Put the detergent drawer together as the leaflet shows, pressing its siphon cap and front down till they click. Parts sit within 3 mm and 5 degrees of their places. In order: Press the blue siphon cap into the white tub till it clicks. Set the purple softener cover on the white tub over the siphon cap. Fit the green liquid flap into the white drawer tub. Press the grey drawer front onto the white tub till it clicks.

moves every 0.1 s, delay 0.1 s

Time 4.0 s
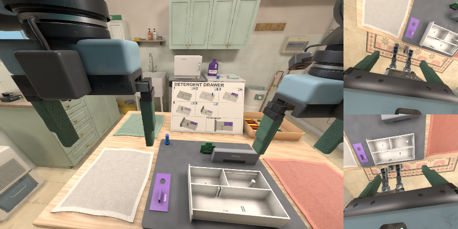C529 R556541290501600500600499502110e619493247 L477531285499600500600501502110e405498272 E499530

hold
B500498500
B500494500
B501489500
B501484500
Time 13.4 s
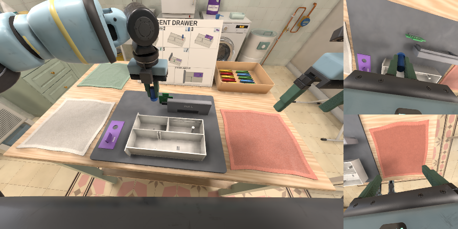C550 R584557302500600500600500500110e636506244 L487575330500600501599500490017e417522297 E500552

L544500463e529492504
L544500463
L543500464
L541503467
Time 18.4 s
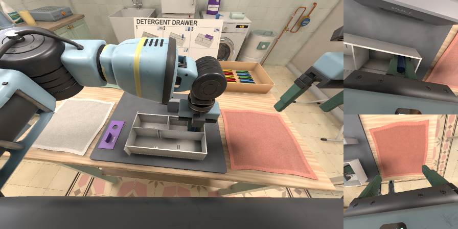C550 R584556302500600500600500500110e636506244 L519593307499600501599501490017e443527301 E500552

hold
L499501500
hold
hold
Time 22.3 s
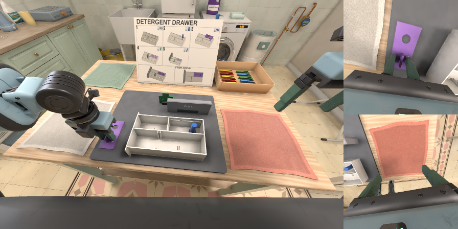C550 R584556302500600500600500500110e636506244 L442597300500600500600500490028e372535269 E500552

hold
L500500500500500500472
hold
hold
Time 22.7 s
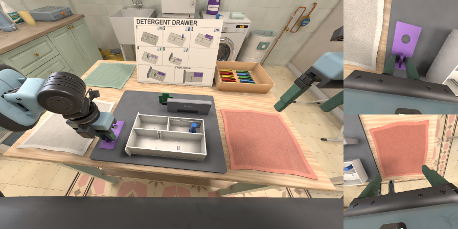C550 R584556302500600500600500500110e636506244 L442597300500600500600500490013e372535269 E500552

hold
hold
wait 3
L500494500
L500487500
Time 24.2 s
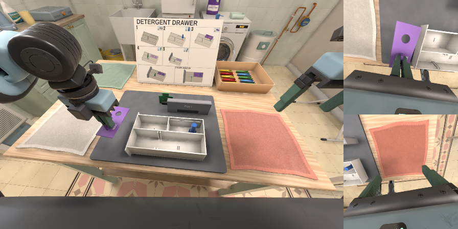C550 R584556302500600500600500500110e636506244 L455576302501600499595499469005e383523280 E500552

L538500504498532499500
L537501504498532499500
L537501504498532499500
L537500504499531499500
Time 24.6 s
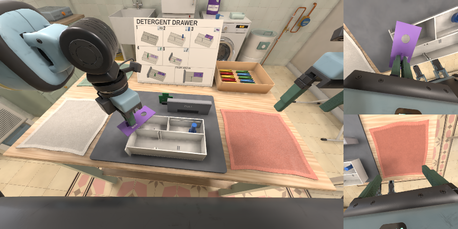C550 R584556302500600500600500500110e636506244 L472576303501600495570496429005e398524290 E500552

L537500503498532499500
L537500503498532500500e539501516
L538500504498530500500e542499514
L540501504499528500500e543500512
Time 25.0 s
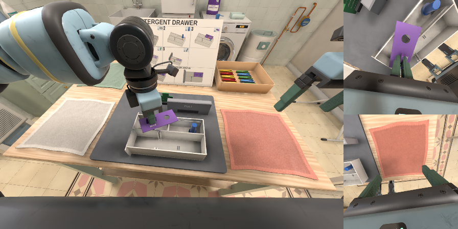C550 R584556301500600500600500500110e636506244 L488575305499600492530492405005e415524297 E500552

L541503504499526500500
L538505504499523500500
L527507503499515500500
L514507502500506500500
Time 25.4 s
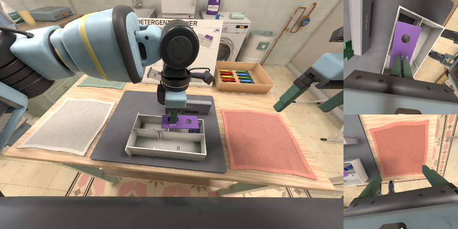C550 R584557302500600500600500500110e636506244 L504577307495599490494490401005e432527301 E500552

L505505501
hold
L500500501500500500500
hold
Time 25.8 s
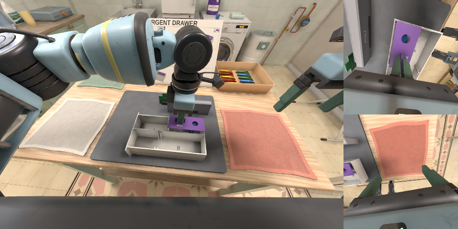C550 R584557302500600500600500500110e636506244 L507579308495599490491490401005e434528301 E500552

L500500500
hold
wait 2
L499502500501501500500
L499503501
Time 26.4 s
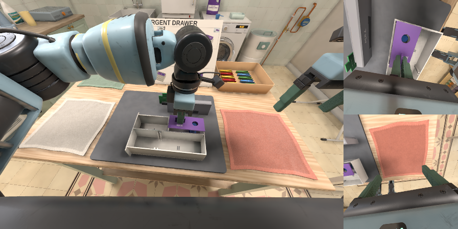C550 R584557302500600500600500500110e636506244 L506580308495599491491491401005e433528301 E500552

L499504501
L499505500500500499500
L499505499
L500504499
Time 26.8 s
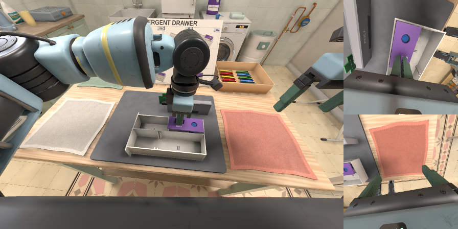C550 R584557302500600500600500500110e636506244 L506582308495600491490491401005e432529301 E500552

L501503500
L501502501
L501502501
L501504500
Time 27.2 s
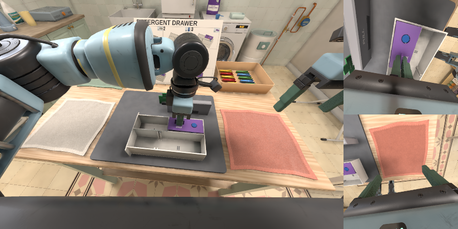C550 R584557302500600500600500500110e636506244 L506583308495600491490491401005e433530301 E500552

L500505500501500500500
L499505500502500499500
L499506499505500497500
L499506499507500495500
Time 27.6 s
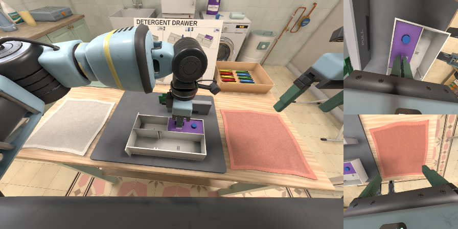C550 R584557302500600500600500500110e636506244 L506585308496600494490493401005e432530301 E500552

L500504499505500496500
hold
hold
L500500500500500500515
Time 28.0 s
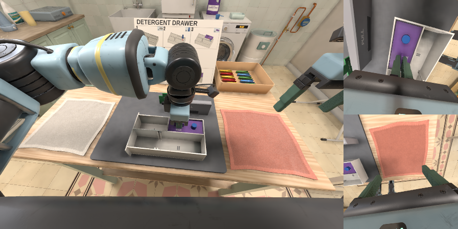C550 R584557302500600500600500500110e636506244 L506586308501600500490500401005e429531301 E500552

hold
hold
hold
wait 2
L500494500e500491499
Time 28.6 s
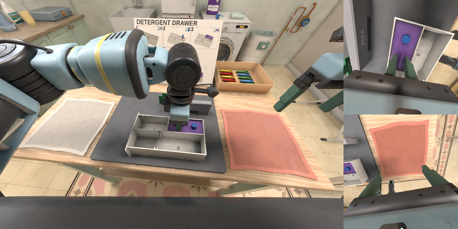C550 R584557302500600500600500500110e636506244 L506586308501600500490500401020e429531301 E500552

L500486501e500487499
L498476506e500487498
L496473513
L491479528
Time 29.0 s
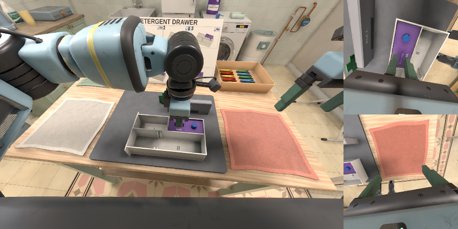C550 R584556302500600500600500500110e636506244 L505578309501600500490500401020e429525300 E500552

L486488542500500501508
L483493552
L482496555e501501500
L483501552e506500501
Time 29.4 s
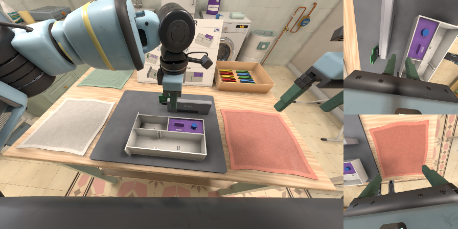C550 R584556302500600500600500500110e636506244 L499573328500600499490499401028e428525300 E500552

L485505546
L490508533
L494509519
L497505509
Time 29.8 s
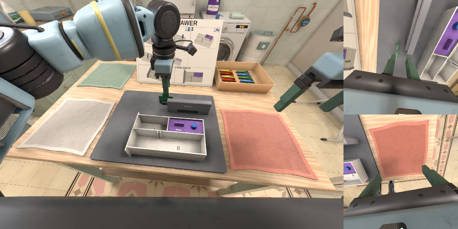C551 R584556302500600500600500500110e636506244 L494575345500600499490499401028e431528301 E500552

L499502503
hold
L501501500
hold
hold
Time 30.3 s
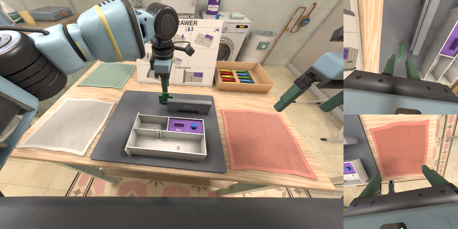C550 R584556302500600500600500500110e636506244 L493576346500600500490500401028e431528301 E500552

hold
L500505500500499500500
L499511500500498500500
L498519500500498500500
L499523500500498500500
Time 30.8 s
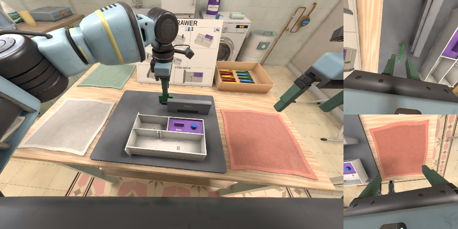C550 R584556302500600500600500500110e636506244 L493581346500600500492500400028e431530301 E500552

L499521500
L500515500
L500507500
L500502500
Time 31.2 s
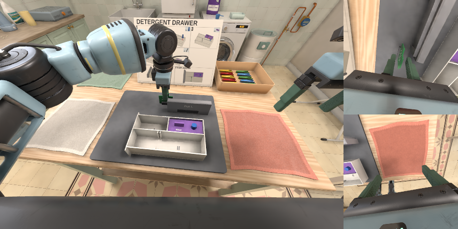C550 R584556302500600500600500500110e636506244 L493588346500600500493500400028e430534302 E500552

hold
L500500500500500500472
hold
hold
hold
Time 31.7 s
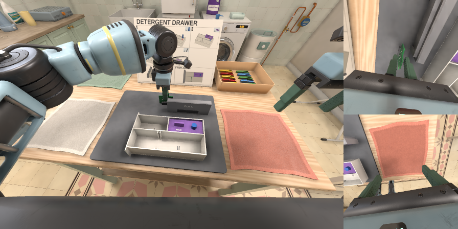C550 R584556302500600500600500500110e636506244 L493588346500600500493500400004e430534302 E500552

hold
hold
L500494499
L500486499
L500474499e501484498
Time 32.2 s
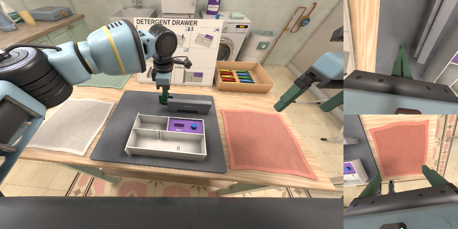C551 R584556302500600500600500500110e636506244 L493587346500600500493500400002e430534302 E500552

L500465498e503477498
L499460493
L498462486500502500500
L497472478500512500500
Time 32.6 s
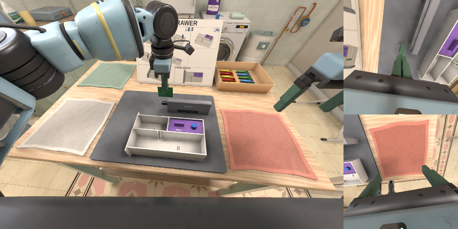C550 R584557302500600500600500500110e636506244 L493571344500600500493500400002e429524300 E500552

L497484470500522500500
L497494469500528500500
L497498470500531500500
L497500471499532500500e486499497
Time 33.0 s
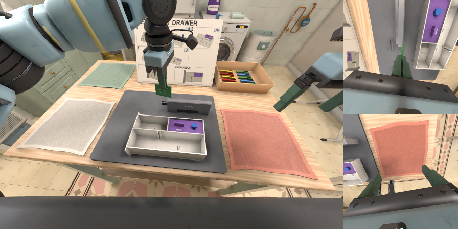C550 R584556302500600500600500500110e636506244 L492565332500600500460500408002e422523299 E500552

L497501471500532501500
L497500471500532501500
L497500471500532500500
L497500471499531500500
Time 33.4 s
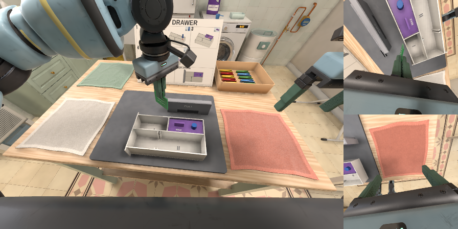C550 R584556302500600500600500500110e636506244 L490565320500600500422500437002e417523298 E500552

L497501470499531500500
L497501467500531500500e492501498
L496502465500530501500e494499498
L496504466500529501500
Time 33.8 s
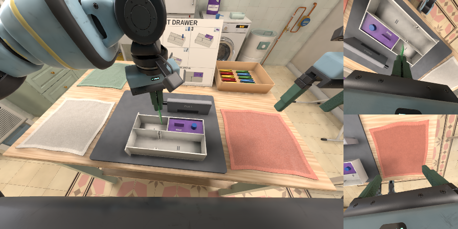C551 R584556302500600500600500500110e636506244 L489565308500600500403500474002e415525297 E500552

L497508469499526500500
L498510479499516500500
L499510489
L500506495
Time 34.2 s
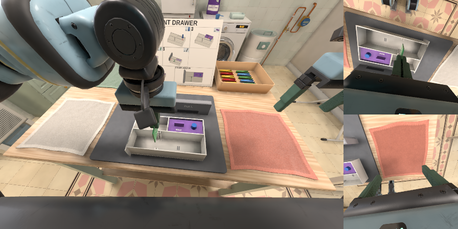C550 R584556302500600500600500500110e636506244 L488569295499600499401499510002e413527297 E500552

L500503499
L500501500
hold
hold
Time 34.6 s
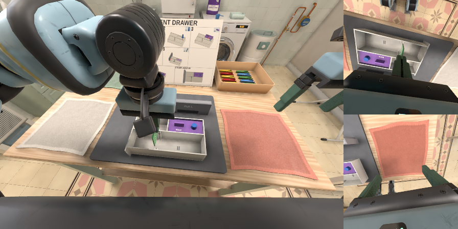C550 R584556302500600500600500500110e636506244 L488570294499600499400499510002e413528297 E500552

L501504499
L501508498
L501510498
L500510499
L500514500
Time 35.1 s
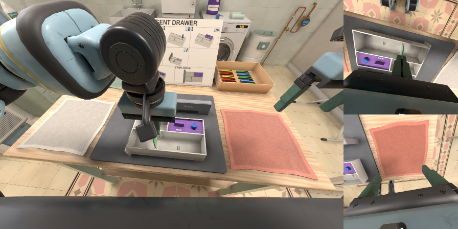C550 R584556302500600500600500500110e636506244 L488573293499600499400499510002e413530298 E500552

L500518501
L500523500e498509500
L500525500e498510500
L500521500
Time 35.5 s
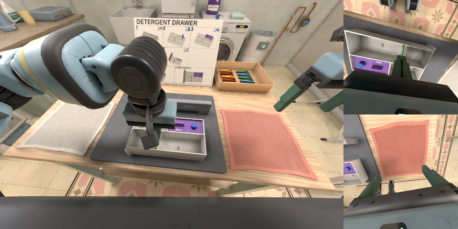C550 R584557302500600500600500500110e636507244 L488582293499600499400499510002e412535298 E500552

L500515500
L500507500
hold
hold
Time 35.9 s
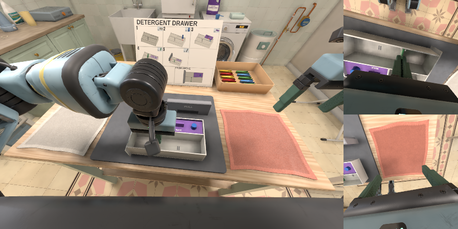C550 R584557302500600500600500500110e636507244 L488587293499600499400499510002e412537298 E500552

L500502500500500500516
hold
hold
hold
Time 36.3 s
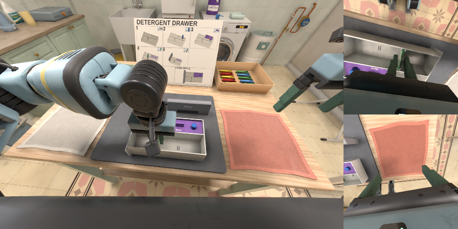C550 R584557302500600500600500500110e636507244 L488588293499600499400499510018e412537298 E500552

hold
hold
L500493500
L500486501
L502477503
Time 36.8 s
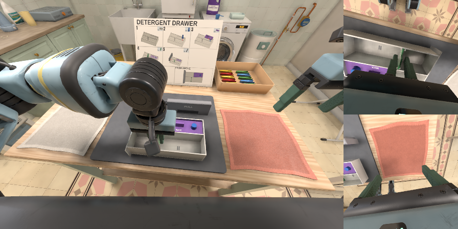C550 R584557302500600500600500500110e636506244 L488585294499600499400499510018e412536298 E500552

L505472506499499500500
L511477514500490500500
L516486521500479500528
L517493523500472500500
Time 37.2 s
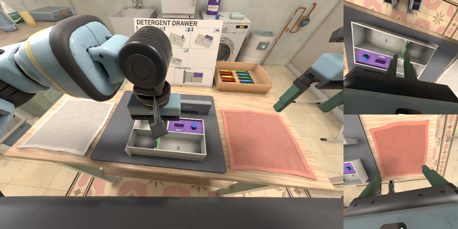C550 R584557302500600500600500500110e636506244 L493575299499600499400499494025e417531299 E500552

Re499500500 L516496522500468500500e515492502
L515497520500466499500e515492502
L515497520500466499500e515493502
L516497521500468500500
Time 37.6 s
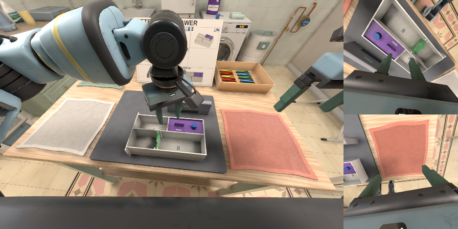C550 R584556302500600500600500500110e636506244 L499573308500600499415499448046e423527300 E500552

L517497522500468500500
L518497524501467500500
L518498525501467500500
L518499525500467500500e521496500
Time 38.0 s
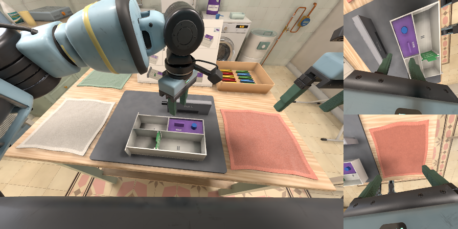C550 R584556302500600500600500500110e636506244 L506572317500600500444500417046e430526301 E500552

L518501524500468500500e524496500
Re501503501 L519503525500473500500e526498499
L519506526500480500500
L515508521501489500500
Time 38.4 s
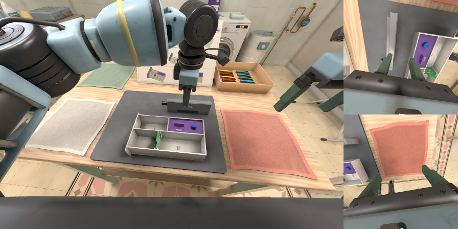C550 R585556302500600500600500500110e636507244 L514573330500600499488499401046e444525301 E500552

L510507514
L505504506
L502502502
hold
